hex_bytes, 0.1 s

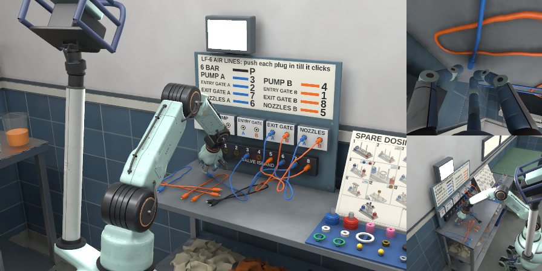R -13 779 1855, -19 83 53, -96 -5 -27, 16, tips 0 -32 146, 6 3 146, -8 4 147. Base. Camera 1677, -1 32 95, 100 3 0

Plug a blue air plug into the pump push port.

8147F981B800800800E5C800800800800800800800800800800800800
